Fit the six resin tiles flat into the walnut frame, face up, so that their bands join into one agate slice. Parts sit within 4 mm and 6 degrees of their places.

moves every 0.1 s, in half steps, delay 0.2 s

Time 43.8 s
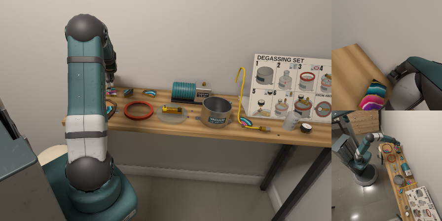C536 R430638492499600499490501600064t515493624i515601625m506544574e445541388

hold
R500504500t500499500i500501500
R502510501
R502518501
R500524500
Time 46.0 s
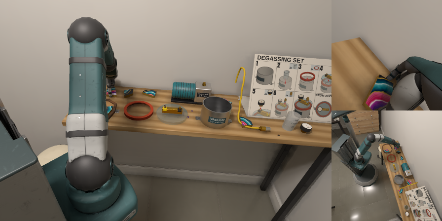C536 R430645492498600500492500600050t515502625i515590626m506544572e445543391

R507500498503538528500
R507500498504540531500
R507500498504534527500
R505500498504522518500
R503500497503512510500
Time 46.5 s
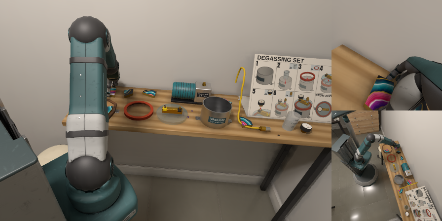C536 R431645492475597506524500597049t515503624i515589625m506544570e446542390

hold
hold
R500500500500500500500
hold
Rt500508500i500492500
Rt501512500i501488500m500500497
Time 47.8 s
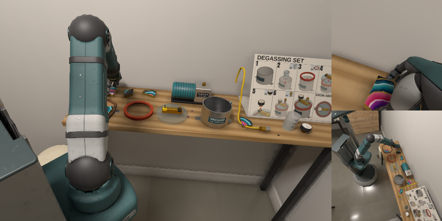C536 R431643491470595510532500595047t515504624i515588625m506544565e447540387

R472484410498492499500
R468490400496492499500
R469494405496492501500
R473498423497492501500
R480500447498494499500
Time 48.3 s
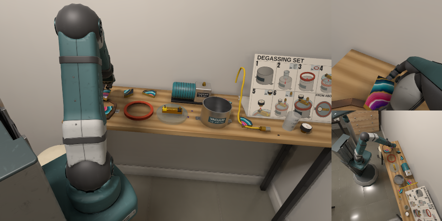C536 R425638470469595507526501597048t515504624i515588625m506545564e446530370

R489500471
hold
hold
hold
R498500499
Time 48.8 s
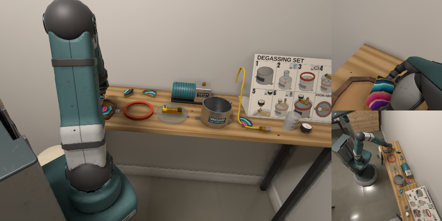C536 R421638460469595506523502597048t515504624i515588625m506545564e446528365

hold
hold
R500502500498498499500
R499506502496498499500
R499508502
R500510500
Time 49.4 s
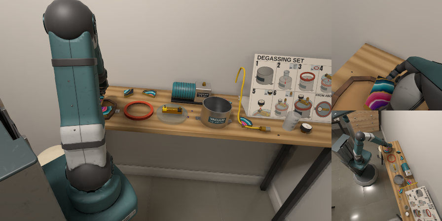C536 R421639460470595504522503598048t515504624i515588625m506545564e446529366

R501508498
R500506500
R502504501
R503504499
hold
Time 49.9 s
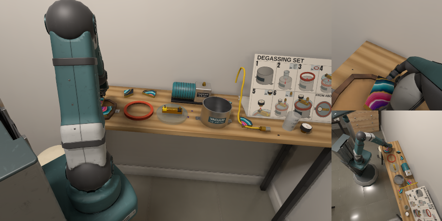C536 R421641460470595503522503598048t515504624i515588625m506545564e445529368

R500502500
R500504500502500501500
R500508500
R503508499502500501500
R502508501
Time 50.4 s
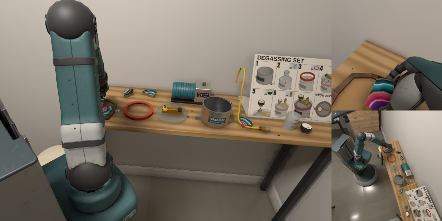C536 R421642460469595504522503598048t515504624i515588625m506545564e445529368

R502504501502500501500
R502502501t502514500i500487500m500500499
R501502503
hold
hold
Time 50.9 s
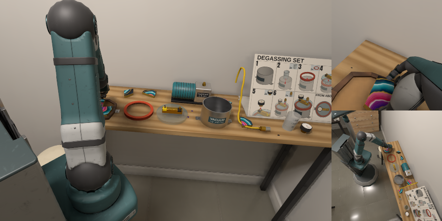C536 R422643460469595506522501598048t516504624i515588625m506545563e445530369

Rt500511500i500490500
Rt500504500i500497500
Rt500499500i500501500
Rt500497500i500503500
Rt500495500i500505500
hold
Rt500498500i500504500
Ri500503500
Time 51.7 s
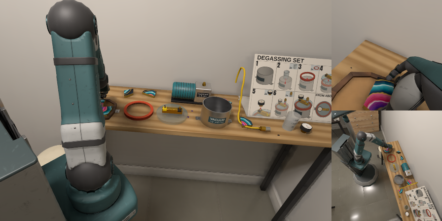C536 R422643460469595506522501598055t516498624i515592625m506545563e445530369

hold
Rm500500502
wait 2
R500494500
R500488500500500500500
R509480499500502500500t500501500m500499503
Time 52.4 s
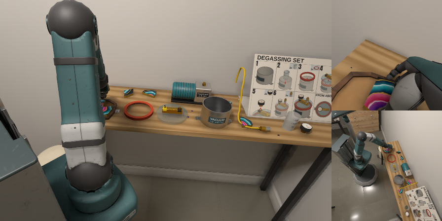C536 R422643461469595506522501597057t516498624i515595625m506545564e445530369

R522474499500504500500m500499505
R540472499504508499500i500499500m500499507
R559474499511512499500t499500500m500500506
R581476498519516500500t499500500m500500504
R598478498528520499500m500500502
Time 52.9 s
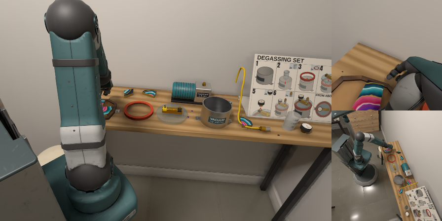C536 R432636461470594514529496595055t516499624i515594625m506544572e448527363

R611478498535522495500m500500501
R618480496541522493500m500500501
R622480495544524490500
R626480496542526489500
R632480498534526486500
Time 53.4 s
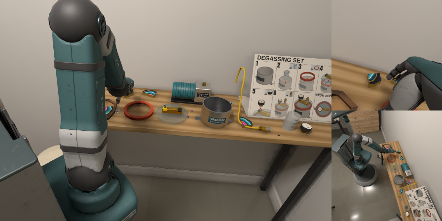C536 R459630461479586547545465582055t515499624i515594625m506544574e453526358

R635478500526526486500
R637478502515526488500
R638476503506526489500
R638476503499524489500
R640476505497524490500
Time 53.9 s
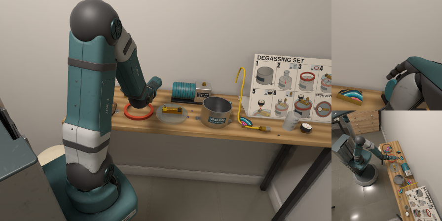C536 R494623463502576566557445561055t515499624i515594625m506544574e461528363

R642476506494522494500
R641478508489522496500
R638478509483520501500
R636480510477518507500
R633480514470514515500
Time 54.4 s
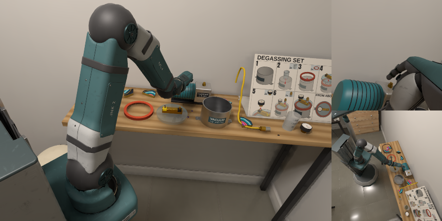C536 R531617465517581557566448554055t515499624i515594625m506544574e470530365

R628482516464512519500
R621488518460510524500
R611498521461508527500
R598516523467506523500
R581536521475504519500
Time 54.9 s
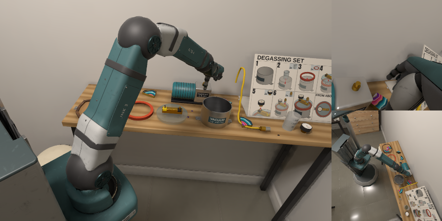C536 R563615470503597525579482559055t515499624i515594625m506544574e485540375

R556558517483502513500
R533574514492500506500
R520578509497500501500
R514574507
R514552507500500500500
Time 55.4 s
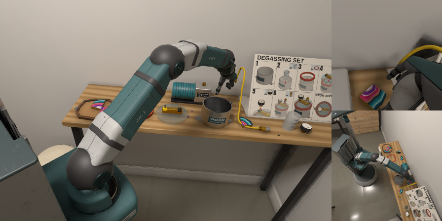C536 R576631474492599511581500559055t515499624i515594625m506544574e499558387

R514528509
R509512505500500500500
hold
hold
hold
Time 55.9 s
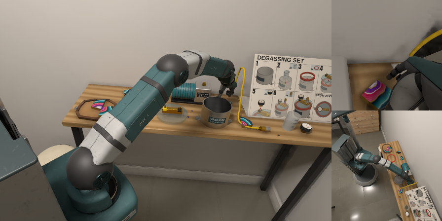C536 R579639475492599510581500559055t515499624i515594625m506544574e502564389

hold
R504504501t500505500i500495500
R508508503500502500500t500506501m500500499
R511514504t500505500m500500501
R512520502502502501500t500505500i500496500m500500499
R508522501t500499500i500499500m500500501
R504518501t500499500i500501500
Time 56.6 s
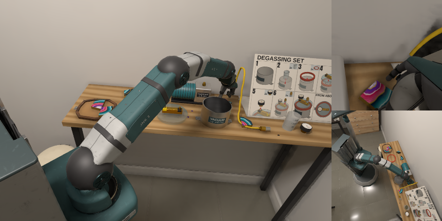C536 R580641476492599511582500558047t515505625i516589625m506544574e503567390

R500516500500500500500
R500512500
hold
hold
hold
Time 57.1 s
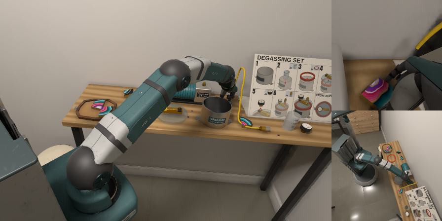C536 R581645476492599511582500557047t515504624i515589625m506544575e504569391

Rt500511500i500488500
hold
Rt500511500i500488500
Rt500498500i499500500m500500499
Rt500500499i500498500m500500498
Rm500500497
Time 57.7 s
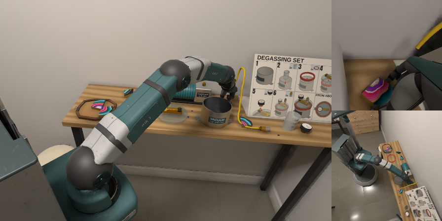C536 R581645476492599511582500557035t515512625i515580626m506544575e504569391

Rt500503500i500497500m500500497
hold
Rt500504500i500497499
Rm500500499
Rt500503500
hold
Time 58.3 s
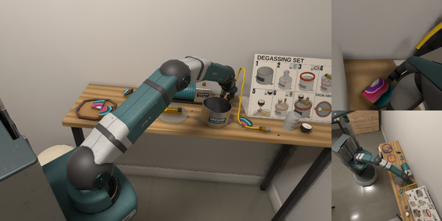C536 R581645476492599511582500557035t515512624i515579625m506544571e504569391

hold
Rt500507500i501493500
Rt500511499i501489499m500500497
R501496498t500513499i501487499
R499492497m500500497
R499484497t501513499m500500497
R497476497m500500497
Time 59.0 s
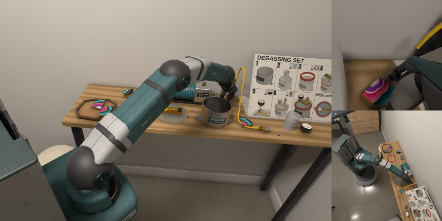C536 R581645476492599511582500557034t515512624i515578625m506544568e504568390

R488468492m500500497
R481460487500498500500
R482442490m500501498
R486426493
R480406491
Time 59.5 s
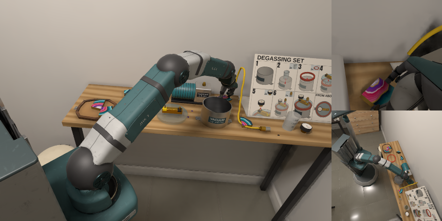C536 R578636474493599511582500558033t515513625i515578625m506544564e500561387

R470392488500498500500
R451400488500496500500
R429420491497492501500
R407450494497488501500
R387478497500486500500
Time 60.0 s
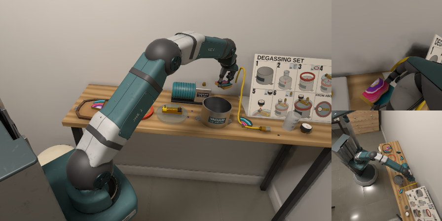C536 R569611471493599511580499560034t515513625i515578625m506545563e490547380

R374500503499484502500
R366514507499482502500
R365524511499480502500
R362528514499478502500
R363530519497476501500
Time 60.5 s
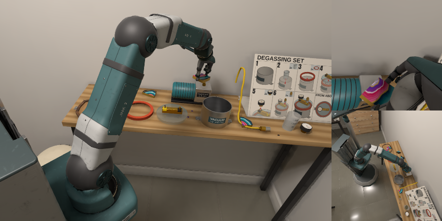C536 R537609471491599510570499571034t515513625i515578625m506545563e474534372

R362530520499476502500
R363530523499476502500
R363532525499474502500
R364536527500474500500
R363540529500474500500
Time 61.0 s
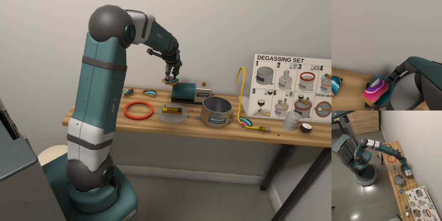C536 R501617475489599507553500585034t515513625i515578625m506545563e463531370

R365542530499474502500
R364544532499474502500
R366544533499476502500
R370544534501476503500
R375542533502476501500
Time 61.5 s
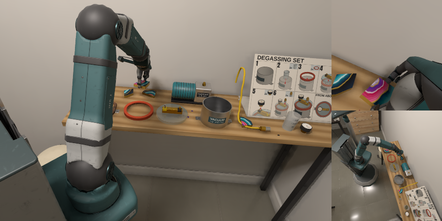C536 R466628483488599503530500595034t515513625i515578625m506545563e455533377

R381542533502478501500
R392540531501482503500
R408536528499484502500
R432532521500488500500
R453528514502492501500
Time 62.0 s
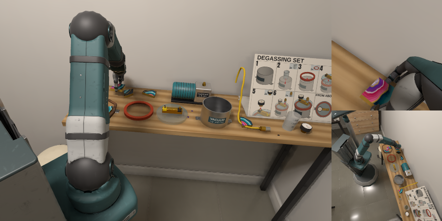C536 R436639491487599501511500599034t515513625i515578625m506545563e447540388

R475522506
R490516503
R497512501
R498508499
R500504500
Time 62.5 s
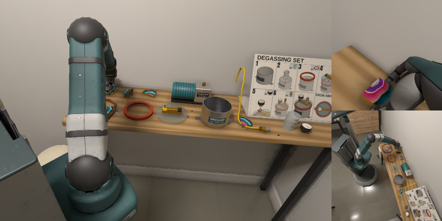C536 R428645494487599501506500600034t515513625i515578625m506545563e445544392

hold
hold
Rt500511499i501489499
R500502500499502502500t500509499i501491499
R501502498501506504500t500507499i501493499
R503502499501514511500t500506499i501494499m500500501
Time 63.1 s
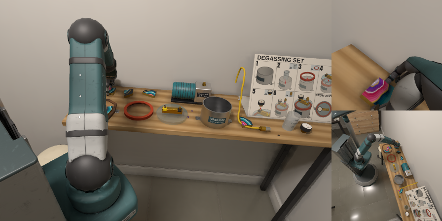C536 R427646494486599501507500600034t515513624i515578625m506545563e444544392

R505502498504526520500t501505500i501495500m500500502
R507504498507536530500m500499503
R508504496509542535500t501504500i500496500m500499503
R508504494512542538500m500499503
R506504494518540540500m500500503
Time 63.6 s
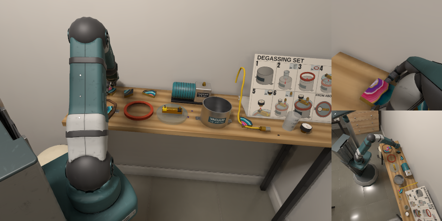C536 R428646494467594512533500594034t515512624i516579626m506544566e445542391

R506504494519534536500
R506504496516524527500t500503500
R503504497511514517500i500496500m500500501
R501502498506506508500
Rm500500501
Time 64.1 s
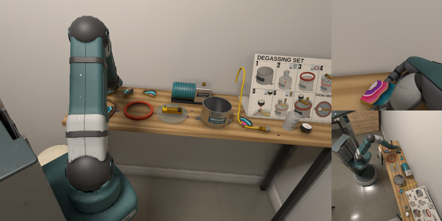C536 R428646493449578536557500582035t515512624i515579626m506544569e446542390

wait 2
R502500501t500502500i500498500
Rt499500500i500499500
Rt500498500i500502500
R500498500t500496500i500505500
R500494500t500490500i500513500m500500501
R500490500t500490500i500512500m500500503
R500482500498498499500t500495500m500500503
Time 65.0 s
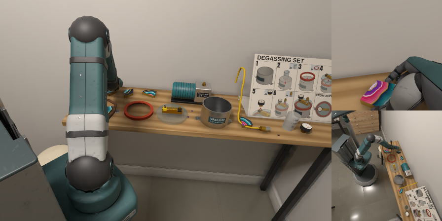C536 R428646493448577537558500582043t515506625i515585626m506544570e446542390

R500478500497496497500m500500503
R499480502492490487500
R497482503487480477500
R494488504482470466500m500500501
R494492504480460459500
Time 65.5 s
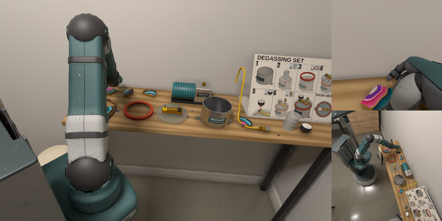C536 R428641493454584528551500586052t515501624i515593626m506544574e446540387

R494496504483452456500
R492498504488448456500
R490498503491444457500
R491498501498444457500
R492498499503442459500
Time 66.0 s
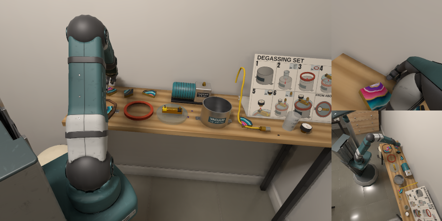C536 R428640493486599501507500600052t515501624i515593626m506544574e445542390

R491498497507442460500
R491500497511444461500
R493500496515444461500
R494502494520446460500
R494502492526450462500
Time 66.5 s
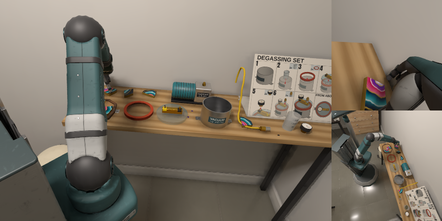C536 R427640493523597512454500589052t515501624i515593626m506544574e443541389

R494504492529456464500
R496506492530462468500
R498512495523474476500
R499516497515484486500
R501520498
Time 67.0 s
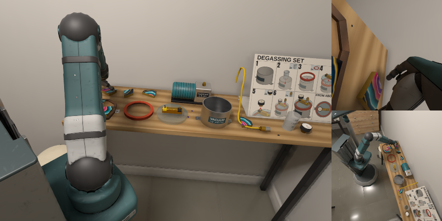C536 R426641493540579546424500565052t515501624i515593626m506544574e442540386

R501520498503498499500
R500516500
R500510500500500500500
hold
hold
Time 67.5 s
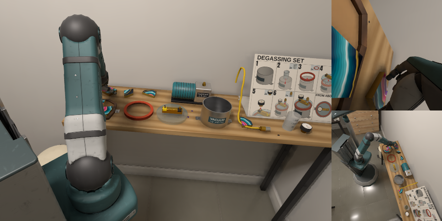C536 R426645493541576550422500563052t515501624i515593626m506544574e441541389

hold
Rt501511500i500490500
hold
Rt500511500i500491500
Rt500509500i500490500
Rt500501500i500499500m500500499
Rt500499500m500500498
